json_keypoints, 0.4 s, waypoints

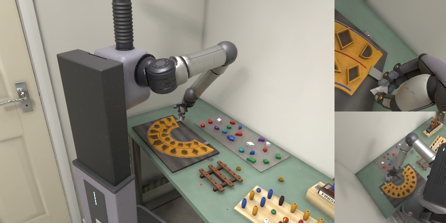R 422 -8 827, 1 -1 -100, 59 81 0, 7, tips 13 29 104, 20 48 106, 4 48 105, -9 35 47. Base. Camera -570 -684 1527, 69 54 -49, 62 -78 1
{"arm": {"points": [421.3, -6.7, 947.5, 414.1, -18.8, 827.5, 430.0, 2.8, 827.4], "thumb": [13.4, 28.5, 104.0], "index": [20.3, 48.4, 105.6], "middle": [4.3, 47.6, 105.2], "ring": [-8.6, 35.5, 47.4]}, "base": [0.0, 0.0, 0.000]}

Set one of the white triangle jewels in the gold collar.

{"arm": {"points": [354.3, 34.5, 936.4, 354.4, 23.0, 816.5, 354.6, 43.0, 816.3], "thumb": [12.4, 39.5, 101.0], "index": [18.3, 40.4, 102.6], "middle": [4.4, 42.2, 102.9], "ring": [-8.6, 36.5, 46.4]}, "base": [-0.1, 0.1, 0.000]}
